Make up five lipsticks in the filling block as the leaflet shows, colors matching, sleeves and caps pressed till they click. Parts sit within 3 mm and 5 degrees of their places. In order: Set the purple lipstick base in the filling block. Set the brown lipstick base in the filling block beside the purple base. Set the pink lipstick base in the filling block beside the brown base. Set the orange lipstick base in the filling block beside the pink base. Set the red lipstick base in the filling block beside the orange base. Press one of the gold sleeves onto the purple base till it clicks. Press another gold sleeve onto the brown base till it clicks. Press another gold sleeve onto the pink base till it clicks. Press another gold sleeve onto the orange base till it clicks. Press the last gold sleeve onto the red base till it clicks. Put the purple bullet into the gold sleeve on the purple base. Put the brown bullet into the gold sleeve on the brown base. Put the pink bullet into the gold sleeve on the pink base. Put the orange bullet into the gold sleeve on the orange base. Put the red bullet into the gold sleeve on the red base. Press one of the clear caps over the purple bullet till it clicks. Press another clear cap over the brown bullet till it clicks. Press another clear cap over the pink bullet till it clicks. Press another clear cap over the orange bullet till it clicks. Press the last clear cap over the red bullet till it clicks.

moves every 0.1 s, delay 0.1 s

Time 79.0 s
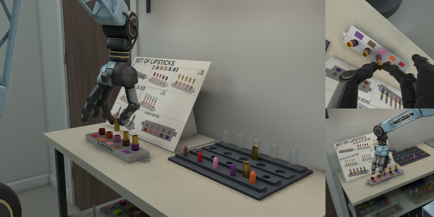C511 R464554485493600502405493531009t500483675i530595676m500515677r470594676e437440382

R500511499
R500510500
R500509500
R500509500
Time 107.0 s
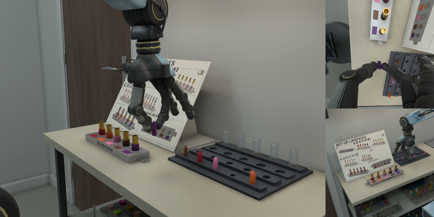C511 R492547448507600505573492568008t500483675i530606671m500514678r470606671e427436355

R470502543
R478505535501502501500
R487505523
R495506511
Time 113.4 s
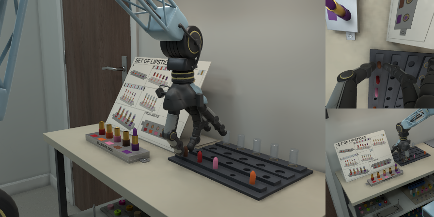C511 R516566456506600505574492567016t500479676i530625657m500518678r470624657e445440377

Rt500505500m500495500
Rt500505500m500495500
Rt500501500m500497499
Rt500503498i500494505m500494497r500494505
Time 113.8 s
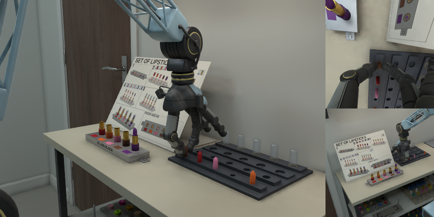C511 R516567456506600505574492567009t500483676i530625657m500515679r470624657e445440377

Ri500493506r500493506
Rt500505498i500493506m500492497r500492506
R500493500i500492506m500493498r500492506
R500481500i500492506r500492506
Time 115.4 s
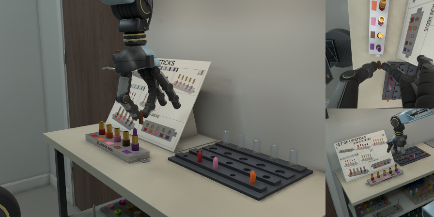C511 R483542462506600505574492567008t500483676i530606671m500514678r470606671e429437359

R472512537
R478517524
R486515512
R494512504
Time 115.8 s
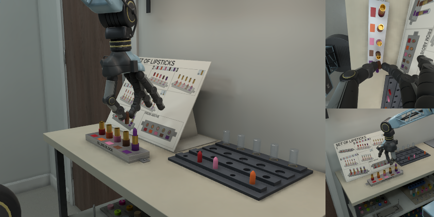C511 R472547474506600505574492567008t500483676i530606671m500514678r470606671e432438369

R499506501
R500502499500500500500
hold
hold
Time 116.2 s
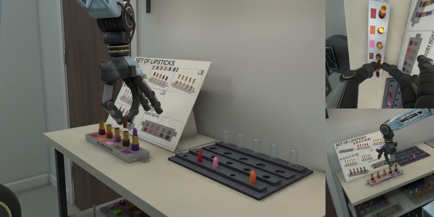C511 R472550475506600505574492567008t500483676i530606671m500514678r470606671e433438370

hold
hold
R500501500
R501504500
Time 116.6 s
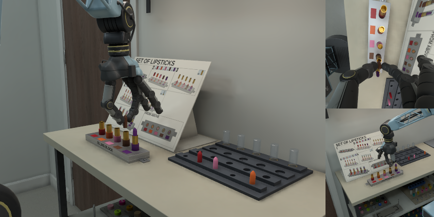C511 R472550475506600505574492567008t500483676i530606671m500514678r470606671e433438370

R501506500
R501506500
R501506500
R500506500
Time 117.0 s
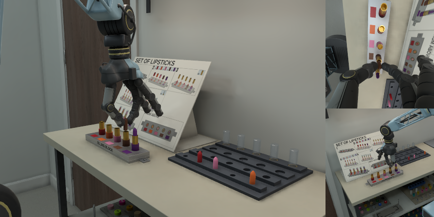C511 R472552475506600505574492567008t500483676i530606671m500514678r470606671e433438371

R500506500
R500506500
R500506500
R500506500
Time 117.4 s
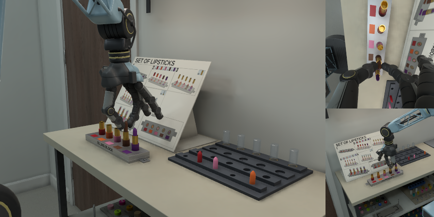C511 R472554475506600505574492567008t500483676i530606671m500514678r470606671e434438372

R500505500
R500504500
R500503499t500503499m500494498
Rt500501500m500498500
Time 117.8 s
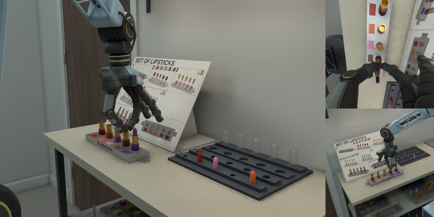C511 R472556475506600505574492567008t500483676i530606671m500514678r470606671e434438373

R500501500t500499500m500501500
hold
R500501500t500499500m500501500
Rt500499500m500501500
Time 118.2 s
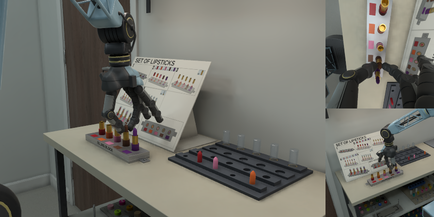C511 R472557475506600505574492567011t500482676i530606671m500515679r470606671e434438373

Rt500497500m500503500
Rt500495500i500506496m500506500r500506496
Ri500512492r500512492
Ri500514490m500503500r500514490
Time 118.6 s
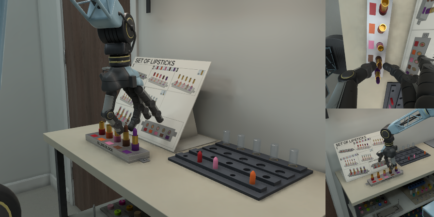C511 R472557475506600505574492567018t500478676i530609669m500519679r470609669e434438373

Rt500499500i500511491r500511491
R500493500i500507494r500507494
R500482500i500505496r500505496
R508476492
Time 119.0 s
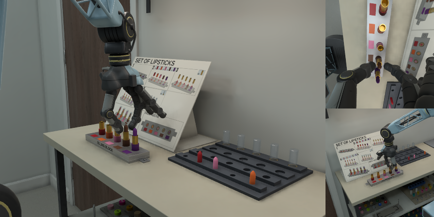C511 R472555475506600505574492567021t500477676i530622659m500521679r470621660e434438373

R522478479i500501499
R535485465
R538491455
R538496448i500501499
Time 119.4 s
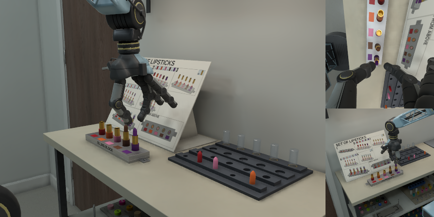C511 R482547466506600505574492567021t500477676i530624658m500521679r470625657e432437366

R537499444
R540501445
R544503448
R550506456
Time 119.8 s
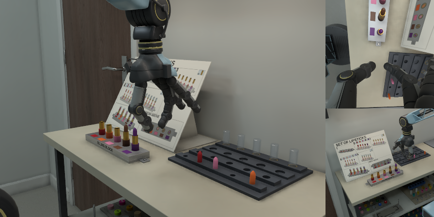C511 R497547445506600506574492567021t500477676i530625657m500521679r470625657e428436357

R556508467
R558512480
R558514493
R549517501
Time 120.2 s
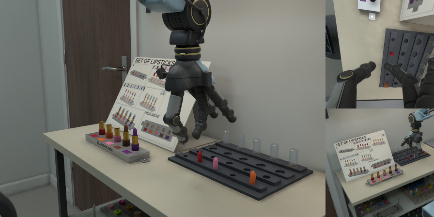C511 R520551433505600505574493567021t500477676i530625657m500521679r470625657e433437360

R537519505
R521517505500500499500
R509511504
R501505502
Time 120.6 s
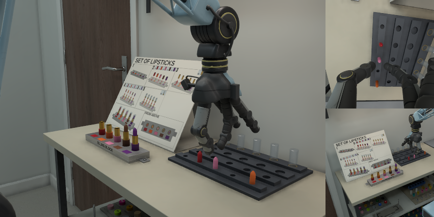C511 R533558435505600505574493567021t500477676i530625657m500521679r470625657e445439370

R499502500
hold
hold
hold
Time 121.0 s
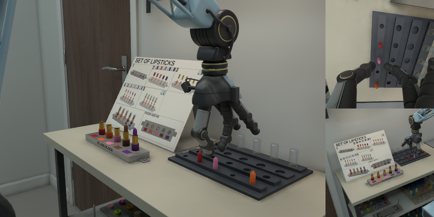C511 R533559435506600505574492567021t500477676i530625657m500521679r470625657e445439370

hold
R501507500
R501515499
R501519499
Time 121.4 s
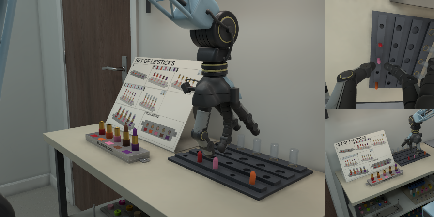C511 R533560435506600505574492567021t500477676i530625657m500521679r470625657e446439370

R500516500t500502500m500497500
R499511500t500506500m500494500
R500507500m500494500
Rt500506500m500493500
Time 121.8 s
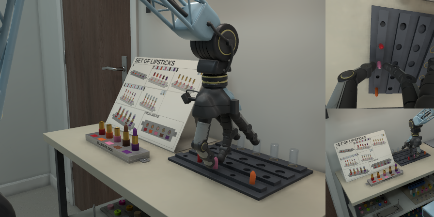C511 R533566435506600505574492567015t500480676i530625657m500518679r470625657e448440373

R500501500t500506500m500493500
Rt500501500m500497499
Rt500503498i500496503m500493496r500497503
Rt500504498i500493506r500493506
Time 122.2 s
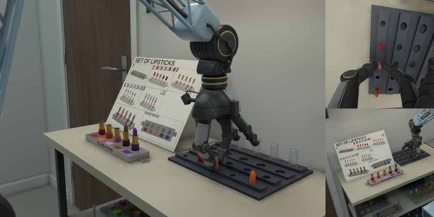C511 R533566435506600505574492567009t500482677i530624657m500515679r470625657e448440373

Rt500506498i500493506m500492497r500493506
Ri500492506r500494505
R500493500i500492506r500494505
R500481500i500492506r500495504
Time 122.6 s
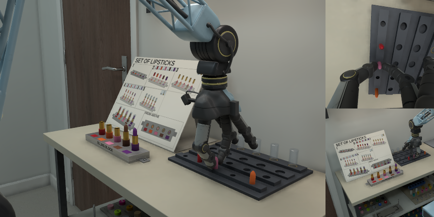C511 R533567435506600505574492567008t500483676i530615664m500514678r470617663e448440373

R492470499i500492505r500497502
R476465498
R458467499
R446473504i500499501r500498501
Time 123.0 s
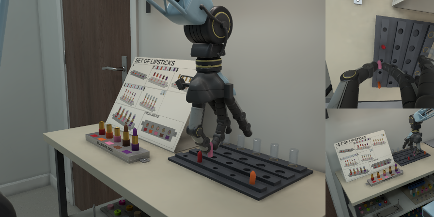C511 R527555434506600505574492567008t500483676i530606670m500514679r470613667e442438368

R441480513r500496502
R439486524
R442489535i500499500r500495503
R448491545
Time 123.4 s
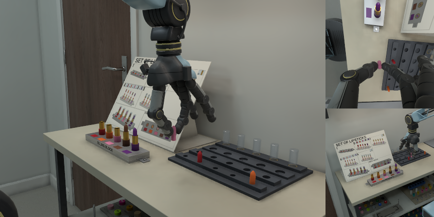C511 R504547440507600505574491567008t500483676i530606671m500514679r470609669e429436356

R454493552
R458495555
R460498556
R461499556
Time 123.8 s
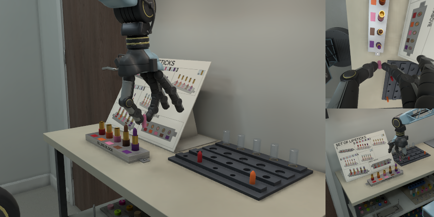C511 R485544460507600505574492567008t500483676i530605671m500514679r470606671e429437360

R462501553
R462502548
R467505538
R475510525
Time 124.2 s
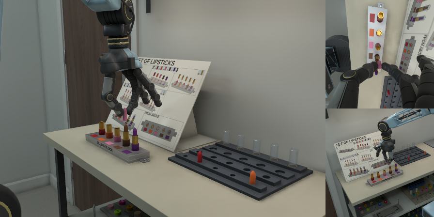C511 R469545480506600504574492567008t500483676i530605671m500514679r470606671e433438371

R486513512
R495511504
R499506500
hold
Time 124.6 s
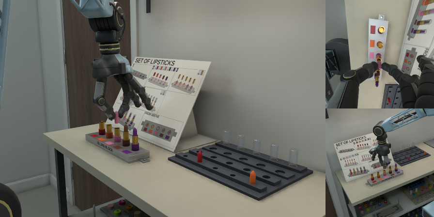C511 R464549485506600505574492567008t500483676i530605671m500514679r470606671e434439376

hold
hold
hold
hold
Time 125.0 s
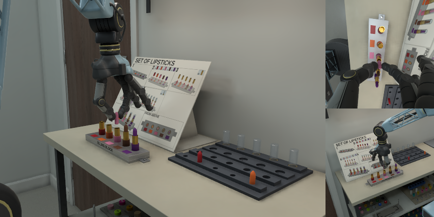C511 R464549484506600505574492567008t500483676i530605671m500514679r470606671e434439376

R500501500
R501503500
R501506500
R501506500
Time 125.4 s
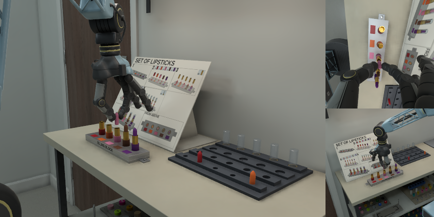C511 R464550485506600505574492567008t500483676i530605671m500514679r470606671e434439376

R500506500
R500505500
R500506500
R500506500
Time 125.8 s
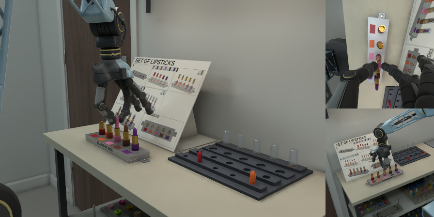C511 R464553485506600505574492567008t500483676i530605671m500514679r470606671e435439377

R500506500
R500506499
R500506499
R500505499
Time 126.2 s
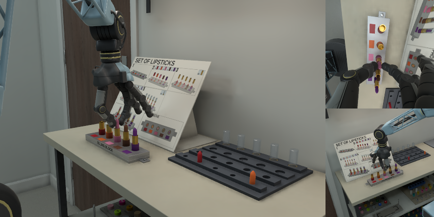C511 R464555484506600505574492567008t500483676i530605671m500514679r470606671e435439378

R500504500
Rt500502499m500496499
R500501500t500499500m500500501
R500501500m500501500
